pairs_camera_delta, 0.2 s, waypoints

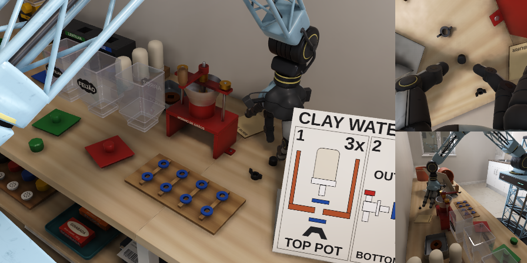R 197 30 1079, -3 81 59, -24 -58 78, 48, tips 0 -37 176, 30 125 157, 0 35 178, -30 125 157. Camera 728, 2 -80 -59

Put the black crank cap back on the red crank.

position x=+0 y=+4 z=+3 grip=+1 thumb thumb_x=+0 thumb_y=-1 thumb_z=+0 index index_x=+0 index_y=-1 index_z=+0 middle middle_x=+0 middle_y=+0 middle_z=+0 ring ring_x=+0 ring_y=-1 ring_z=+0
